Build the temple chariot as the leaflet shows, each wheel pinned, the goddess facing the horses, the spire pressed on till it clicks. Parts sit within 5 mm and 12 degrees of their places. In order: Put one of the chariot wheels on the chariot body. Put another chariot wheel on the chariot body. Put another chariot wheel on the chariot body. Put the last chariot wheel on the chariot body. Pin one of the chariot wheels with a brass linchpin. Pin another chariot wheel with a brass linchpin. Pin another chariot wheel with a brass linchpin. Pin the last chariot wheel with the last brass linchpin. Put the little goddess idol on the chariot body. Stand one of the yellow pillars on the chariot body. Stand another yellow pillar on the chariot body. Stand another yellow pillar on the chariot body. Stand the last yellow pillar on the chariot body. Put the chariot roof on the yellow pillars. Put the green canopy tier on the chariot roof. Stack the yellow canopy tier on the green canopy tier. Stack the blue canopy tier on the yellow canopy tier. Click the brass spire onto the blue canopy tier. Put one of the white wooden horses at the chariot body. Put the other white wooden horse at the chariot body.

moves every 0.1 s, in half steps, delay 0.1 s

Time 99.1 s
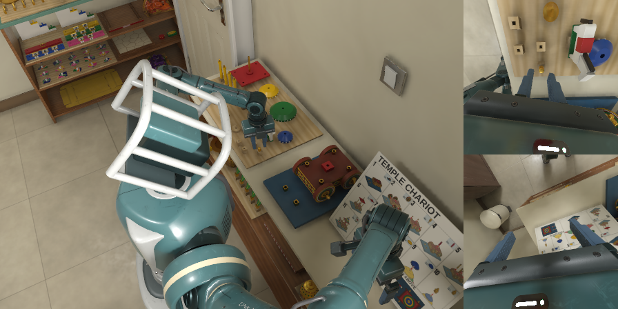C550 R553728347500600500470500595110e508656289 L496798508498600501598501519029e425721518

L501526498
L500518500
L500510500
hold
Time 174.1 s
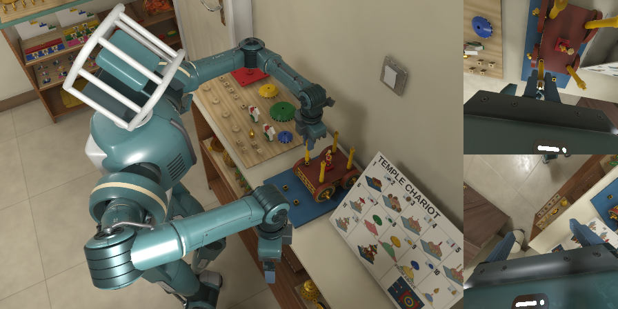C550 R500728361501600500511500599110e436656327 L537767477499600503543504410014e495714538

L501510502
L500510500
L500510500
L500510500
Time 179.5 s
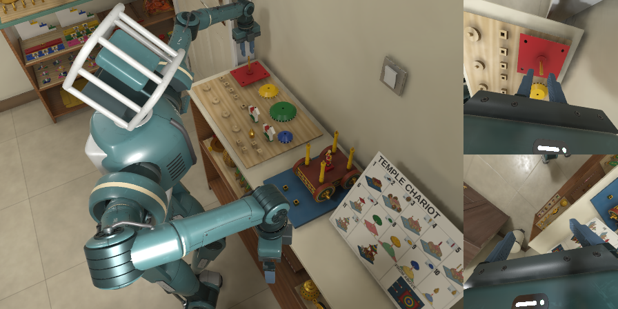C550 R500728361501600500511500599110e436656327 L489779626497600500590502543029e439707573

L504550499
L501550502
L500544500
L500534500
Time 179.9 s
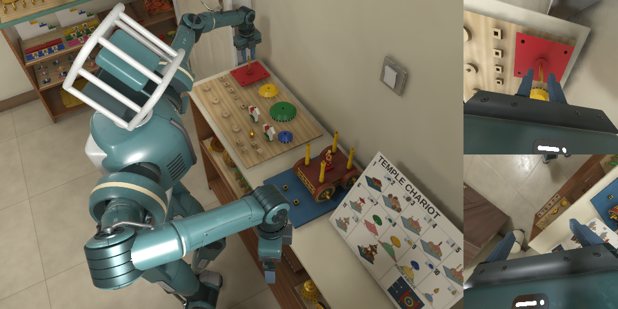C550 R500728361501600500511500599110e436656327 L490789625497600500590503543029e443709573

L500522500
L500514500
L500508500
hold
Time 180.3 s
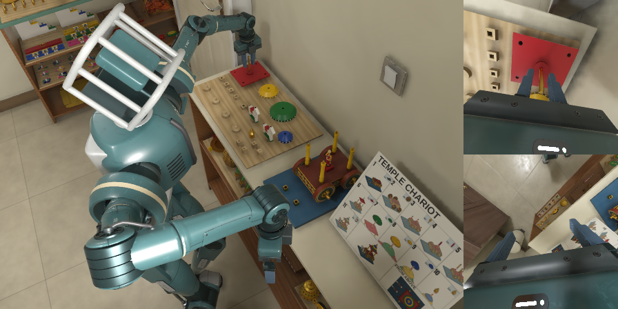C550 R500728361501600500511500599110e436656327 L490795625497600500590502543029e446711572

hold
L500498500500500500471
hold
hold
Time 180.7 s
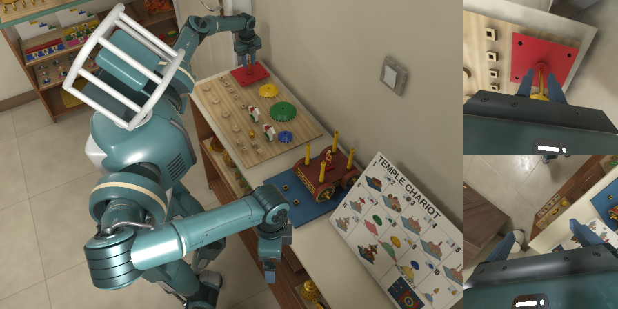C550 R500728361501600500511500599110e436656327 L490795625497600500590502543025e446711572

hold
hold
hold
hold
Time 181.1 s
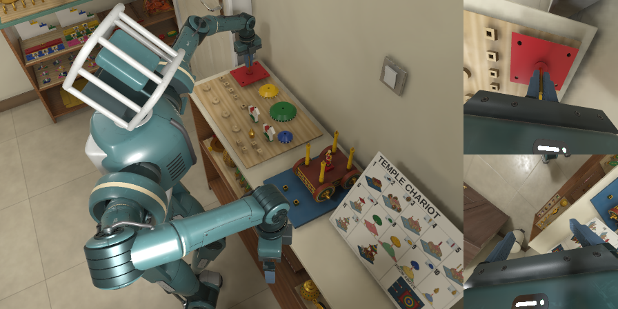C550 R500728361501600500511500599110e436656327 L490795625497600500590502543007e446711572

hold
L500486500
L501470496
L509468481
L517470460498500499500
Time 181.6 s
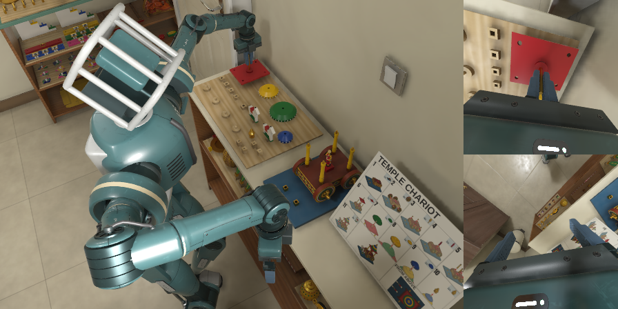C550 R500728361501600500511500599110e436656327 L490791624497600500590502543007e444710573

L530464431493500498500
L537456406487498499500
L542452392485498500500
L543452390485498500500
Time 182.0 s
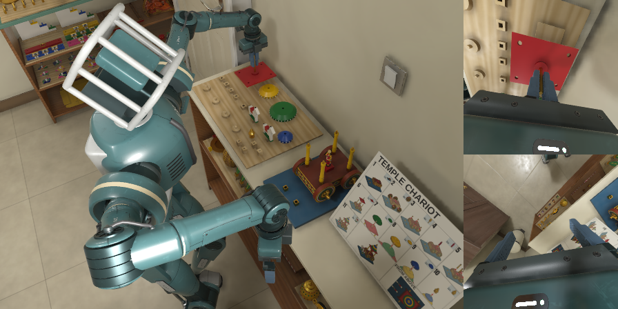C550 R500728361501600500511500599110e436656327 L497783608498600495590504544007e437706574

L544450387485500500500
L544450387486500502500
L544452387487500504500
L544454387488500503500
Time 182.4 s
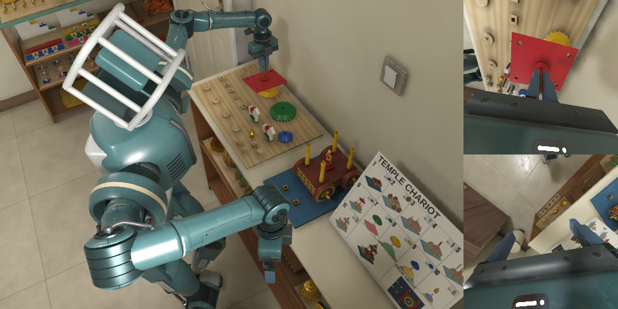C550 R500728361501600500511500599110e436656327 L506772584497599485589509544007e435705574

L544454387492502502500
L543456388495502504500
L544456387495502504500
L544458387497502503500
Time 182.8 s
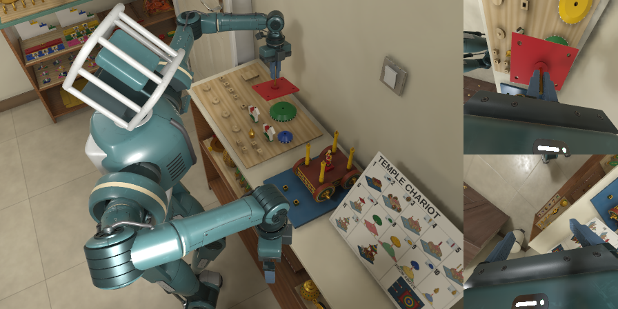C550 R500728361501600500511500599110e436656327 L516762560495598481590513543007e442706573

Re500500500 L544460392499502504500e566500483
L545460389501502504500
L547458389502502501500
L545462389504502501500
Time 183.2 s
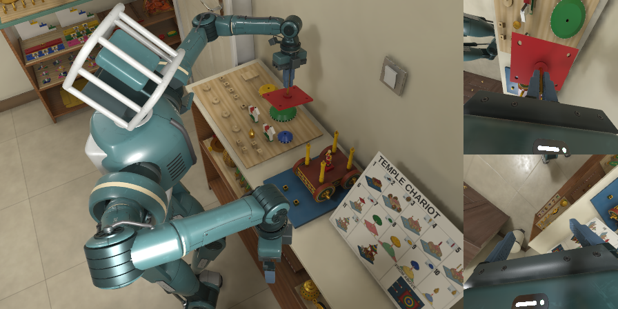C550 R500728361501600500511500599110e436656327 L526753536492598482590515541007e456707569

L546464391506500500500
L546466391508500500500
L545470389510500497500e586480436
L546472387511500495500
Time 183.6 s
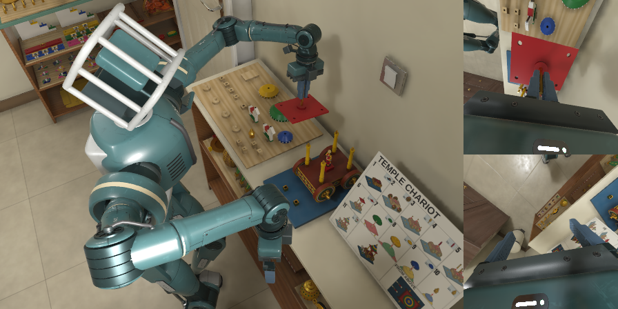C550 R500728361501600500511500599110e436656327 L536746512492599488590512542007e475706559

L548476386511500495500
L549482390511500495500
L545490397512500492500
L540502407510498493500
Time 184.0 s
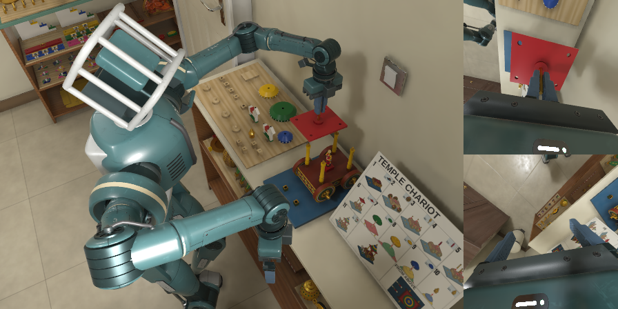C550 R500728361501600500511500599110e436656327 L547741488496600498590504543007e492702542

L530514431507498496500e535494434
L522524452e522500454
L513520471499500498500
L506514486
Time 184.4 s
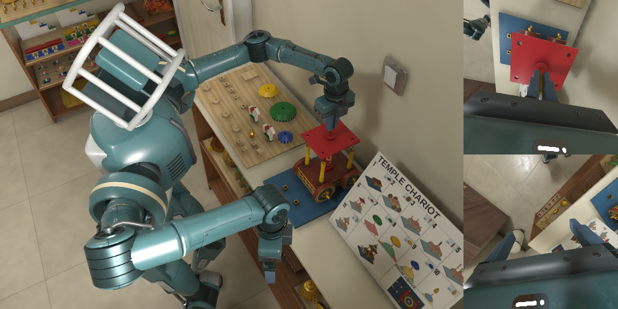C550 R500728361501600500511500599110e436656327 L553744474499600503590500543007e501700527

L503506495
hold
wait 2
L500504500
L500508500
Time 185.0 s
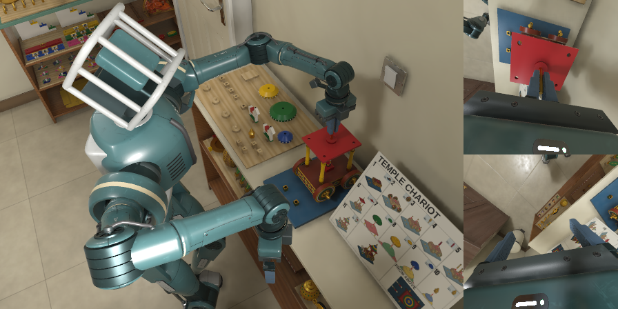C550 R500728361501600500511500599110e436656327 L554745473500600502590499544007e502701526

L498512501
L498512501502500499500
L500510500
L500510500
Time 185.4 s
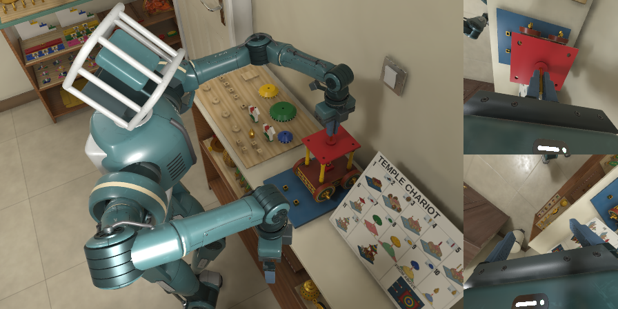C550 R500728361501600500511500599110e436656327 L553748473500600503590499544007e502702526

L500510500
L500510500
L500510500
L500512500
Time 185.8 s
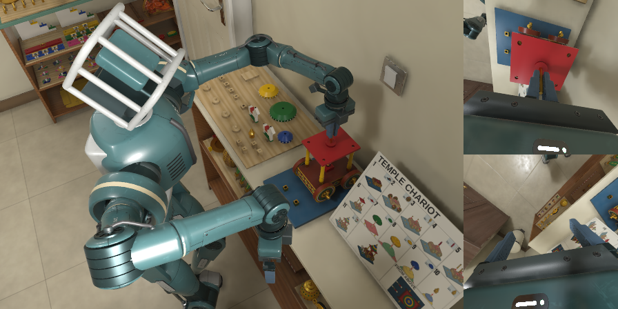C550 R500728361501600500511500599110e436656327 L554750473500600503590499543007e502703526

L499510502
L499508502
L500504500
hold
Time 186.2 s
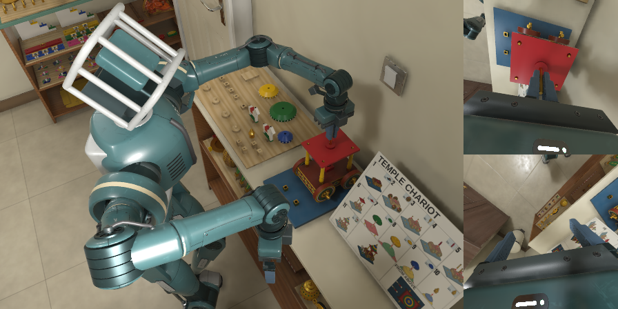C550 R500728361501600500511500599110e436656327 L553752473500600503590499543007e501705526

hold
hold
L500502500500500500515
hold
